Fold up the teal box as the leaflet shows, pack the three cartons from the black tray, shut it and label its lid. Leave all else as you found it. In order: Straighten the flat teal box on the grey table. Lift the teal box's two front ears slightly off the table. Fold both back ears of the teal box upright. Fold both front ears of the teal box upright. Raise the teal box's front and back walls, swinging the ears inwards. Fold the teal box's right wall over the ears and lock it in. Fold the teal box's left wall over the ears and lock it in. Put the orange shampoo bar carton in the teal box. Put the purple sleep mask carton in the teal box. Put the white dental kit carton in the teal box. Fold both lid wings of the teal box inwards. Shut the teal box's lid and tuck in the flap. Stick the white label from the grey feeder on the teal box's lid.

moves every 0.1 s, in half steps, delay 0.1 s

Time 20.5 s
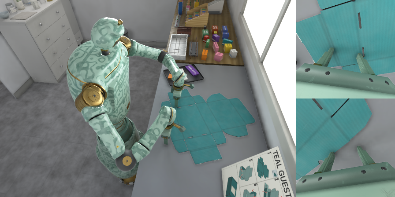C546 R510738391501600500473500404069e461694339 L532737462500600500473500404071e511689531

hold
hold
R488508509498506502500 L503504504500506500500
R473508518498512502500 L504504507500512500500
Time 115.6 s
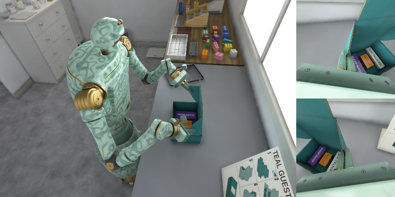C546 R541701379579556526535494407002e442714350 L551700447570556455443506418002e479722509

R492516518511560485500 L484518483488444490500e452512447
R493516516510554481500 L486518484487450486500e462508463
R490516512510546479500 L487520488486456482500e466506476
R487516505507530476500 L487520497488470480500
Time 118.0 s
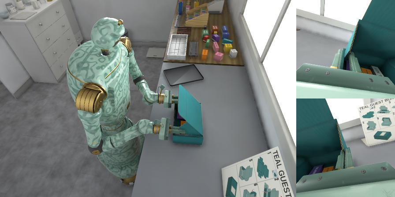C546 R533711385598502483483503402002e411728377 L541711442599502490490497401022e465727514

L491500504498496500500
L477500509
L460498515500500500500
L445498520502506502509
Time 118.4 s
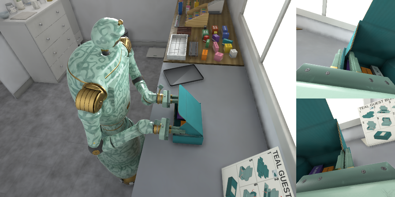C546 R533712385598502483483503402002e411728377 L538711443600503491491496400022e463728514

L464496542506520511500e491490582
L503490571510536520510e531464637
L533478569514548528500e569438645
L544464542517552533510e595420621
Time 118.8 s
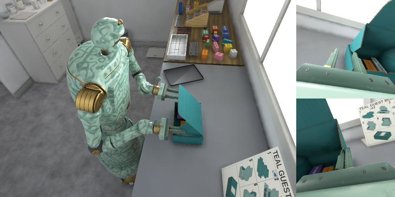C546 R533711385599502483483503402002e411728377 L534709454595514473473500404041e462725531

L541456518520552535500e609402591
L532454508522552536508e614384576
L523452501526550535500e608376555
L512450498529548533507e594380529
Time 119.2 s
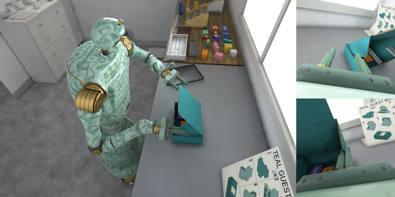C546 R533712385598502483483503402002e411728377 L542700458572542445438502421059e484705553

L505446493533548530500e585390507
L500446490535550529504e578402483
L498448480538548527500
L493452465541546522500
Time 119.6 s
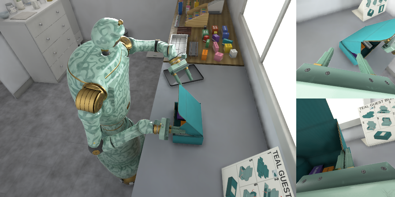C546 R533712385598502483483503402002e411728377 L544689456539569439414503449070e502681556

L487458450546542517500
L485462438552540514500
L486464433553538509500
L486464433553538507500
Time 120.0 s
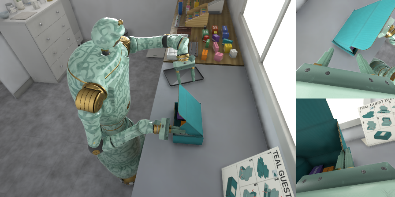C546 R533712385598502483483503402002e411728377 L541680445513590459402505479070e519662536

L486462432553538507500
L487464427549534508500
L488474423536526505500
L489490419521514502500
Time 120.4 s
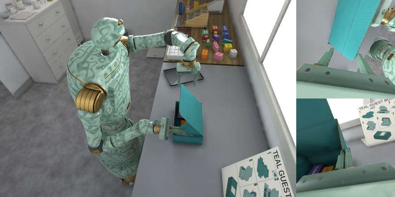C546 R533711385598502482482503402002e411728378 L539673430501600494400501508070e523640505

L492500432508504500500
L494504454
L497504476
hold
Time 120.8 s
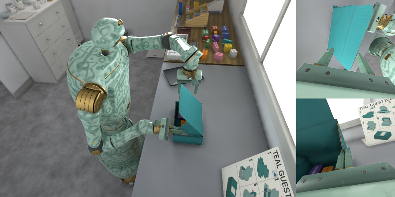C546 R533712385598502483483503402002e411728377 L537673417500600501401500512070e519635485

hold
hold
R500498498 L507504494500502500500
R499498496 L516512488500504500500
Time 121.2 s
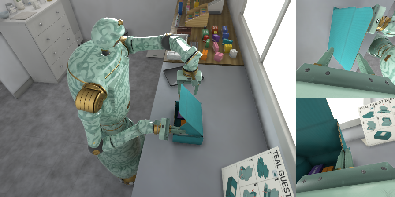C546 R533712385598502483483503402002e411728377 L537673417500600500401500512070e518635485

L525518482500504500500
L527522482500504500500
L512528487e498530490
L491526496
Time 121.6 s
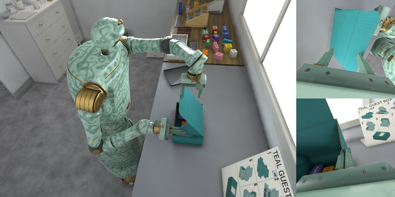C546 R533711385598502482482503402002e411728378 L542677414499600501401499516070e517638479

L478520503
R498498500 L477522505
L480532504
L484540503
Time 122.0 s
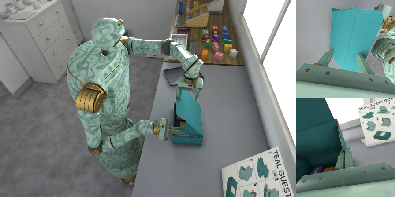C546 R533712385599501483483503402002e411728377 L538682414500600500401500515070e518642481

L486544503499500496500
L491546504498500492497
L498542502500500490500
L506540501500500490496
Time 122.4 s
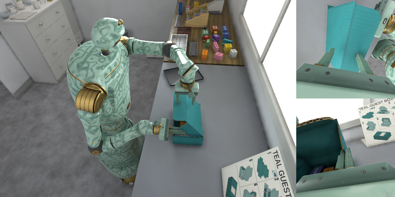C546 R533712384599501483483503402002e411728377 L535690414502600499401502515068e520648484

L512536499498502490500
L516532499498502490494
L516526499500500490500
L518520498500500490490
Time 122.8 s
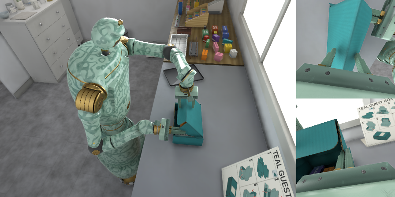C546 R533712384598502482482503402002e411728377 L538696414509600499402509516058e520653485

L516514499498500492500
L514510499499500494489
L510508500
L506506499
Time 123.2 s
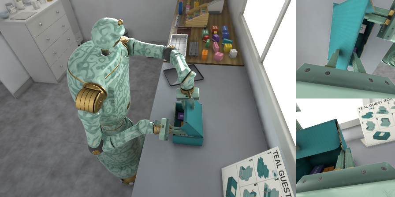C546 R533712384598502482482503402002e411728377 L541698413513599498402513516038e520655485

hold
L504504501500498500497
R498498502502498498520 L502502502500498498504
L500502500500500500500
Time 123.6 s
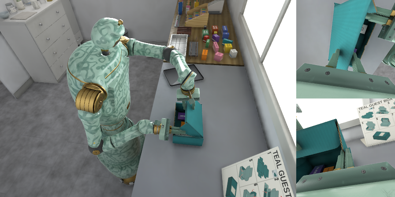C546 R533712384598502482482503402002e411728377 L541699413514599498402514515033e520655485

hold
L500502500
L500502500500500500490
hold
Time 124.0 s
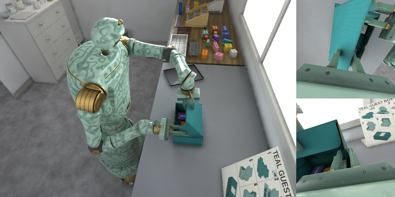C546 R533711385598501482482503402022e411728377 L542699413514599498402514515027e520655485

L498502500500500502506
hold
hold
L500500500500500500500
hold
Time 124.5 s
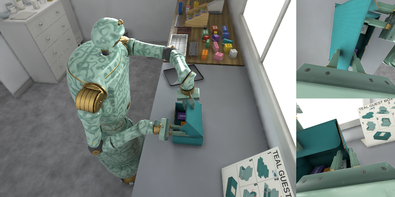C546 R533711384598501483482503402022e411728377 L541699413515599498402515515034e520655485

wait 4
R498500500
R486500503
R470498504
R450498504
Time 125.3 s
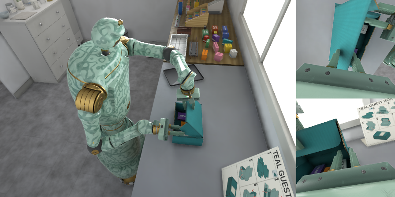C546 R531712385598501483483503402022e410728378 L541699413514599498402515516034e520655485

R440500496498498500500
R460502464496490503500 L495506497499498494500
R491502430493482508500 L489514494499496486500
R519500416486480519500e528432322 L483526495497498474500
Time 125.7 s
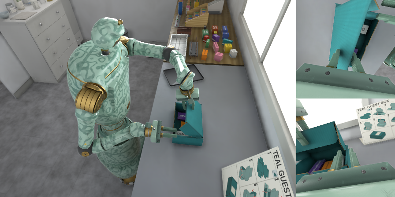C546 R522712380599503488487501401022e399724373 L541699413518598498403518514034e520655485

R533494424474482530500 L477538499494500462500
R541490442464484540500 L474548503492500453500
R545488454457486546500 L475552505493500448500
R544488458453486547500 L480550504494500452500
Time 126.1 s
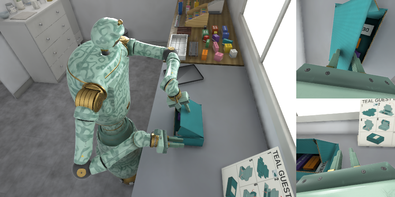C546 R529710365597525497503479402022e410706337 L536707413547588493413547512034e521659488

R540486457453486547503 L484544503495500464500
R533484452455488546500 L487530505500500498500
R520482449454486542500 L487518505505500534503
R477484439457486528500 L486508503507500554500
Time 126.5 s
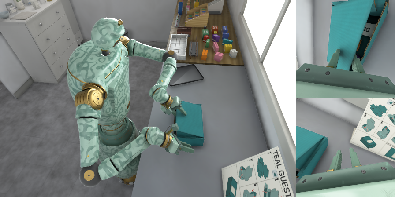C546 R537707354584554491523451416025e429687322 L533714413559580492421560511035e520664487

R434488428461488508500 L484504503509500561505
R406492424466492495500 L482504502508500558500
R402496431471492490500 L482502502506500550509
R401498437473490487500 L482506502504500540500
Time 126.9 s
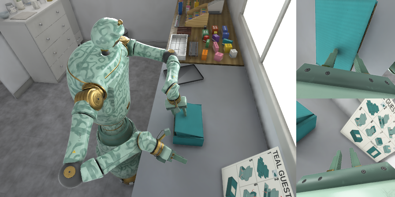C546 R523705339582555482532431435025e418668315 L530715414524597497404524514055e520663488

R399498438475488489500e444328518 L484508503503500526510
R396496434475488489500e443376530 L484514503501500514500
R395494428473490487500 L484518503501500506509
R395494428473492487500 L488520502
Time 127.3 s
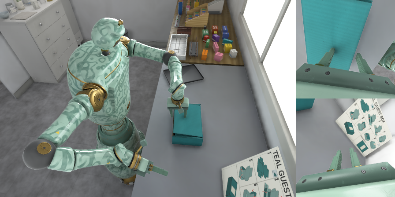C546 R501704325588543480530417453025e404633317 L527717414507600499401508514075e520665487

R397494430472492485500 L494520501
R400494431472490485500e459472527 L498516500
R400494433472490485500e474478520 L498512500
R400494433472490485500
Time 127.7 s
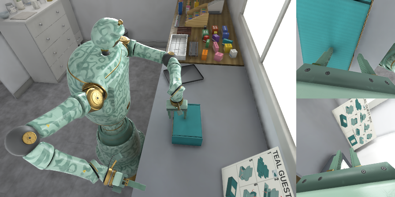C546 R478703311593531479524407472025e392624324 L526720414508600499401508514075e520667487

R402492435474490485500
R417494446479492488500 L498496500
R436496458482494492500 L498482500
R445496464484494491500 L500458500
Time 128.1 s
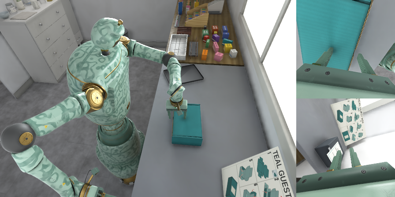C546 R458702299596519482518402489025e388623326 L526719414507600499401508514075e520667487

R453496469486496493500 L500440500e506466499
R472498481491498496500 L498432500e504460499
R492498493 L498436500e504458497
L500450502
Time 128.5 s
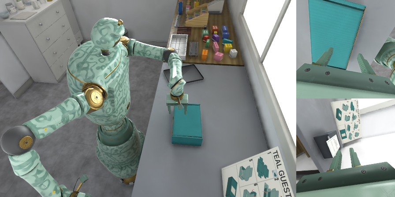C546 R450702294598514484514401498025e387626326 L526707414507600499401507514075e521660487

L500470502
L500484500
hold
hold
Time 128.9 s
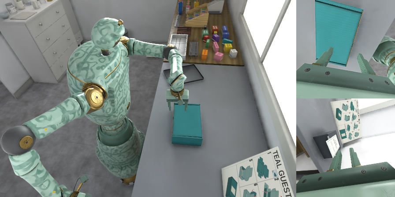C546 R451701293598514484514401498025e387626326 L526701414507600499401507514075e521654487

hold
hold
hold
L500500502
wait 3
R502512500 L504500507500492500497
R504526499 L512500518498480502489
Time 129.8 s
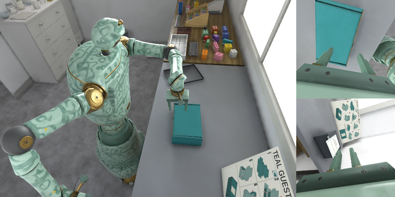C546 R451702293598514483514401498025e387626326 L526701414507600499401507513075e521655487

R510542498 L523500530498464502500
R512554498 L531500540499452504491
R515560495 L537500547499442504500
R519556494 L540500553499436504491
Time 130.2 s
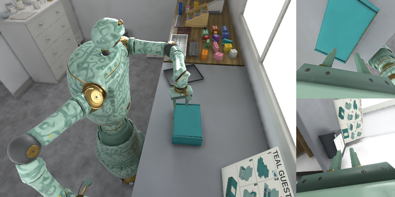C546 R453712293598514484514401498025e389633322 L532702421505600500401505485055e522653493

R530536496500500500500 L540500555499434504500
R538518494 L540500553499434506494
R536506495 L537504547499434504500e502494540
R528502496500500500475 L533506542498434502500e502498536
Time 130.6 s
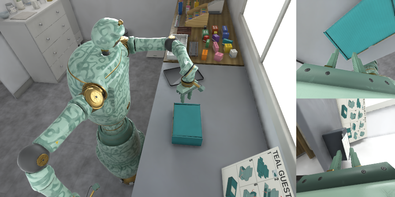C546 R460719291598514484513401498025e394642319 L541702433501600501420501439040e524649502

R514500499500500500500 L528510535500434502500
R504500499 L525512530500436500497
R500506500 L522516526500436500500
R500504500 L521516524500440500500
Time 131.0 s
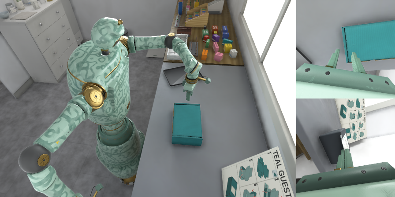C546 R462718291598512484512401499000e395643318 L546704440500600500458500409037e524648509

R496496501 L518510519500454500500
R490482502 L513506512500468500500
R482460504
R477442509 L498500502500496500500
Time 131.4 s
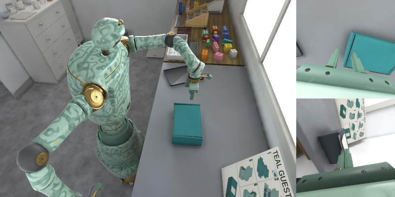C546 R462716291598513484513401498000e394641319 L550707443500600500489500401037e524647512

R500436520
R532444534
R570466549500498500500
R597488561
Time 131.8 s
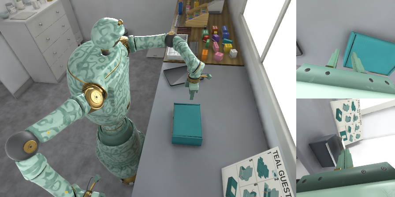C546 R464704296598514483514401498000e389630323 L550707444500600500489500401037e524647511

R608500567502496500500
R610500567
R610498567500498500500
R610498567500498500500
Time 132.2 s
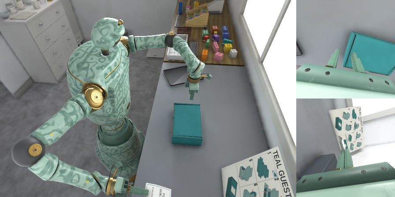C546 R488703310598514485513401498000e393634320 L550707443500600500489500401037e524647511

R610500567500498500500
R608500567500498500500
R605498572500498500500
R600498579500498500500
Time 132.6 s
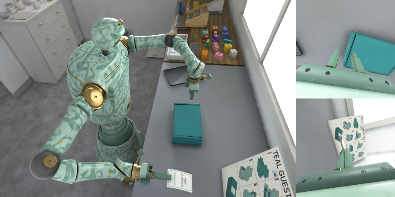C546 R512703324598513486513401498000e403647315 L550707443500600500489500401037e524647511

R585500592
R567500606
R543500618500500500500
R524502624e577566516
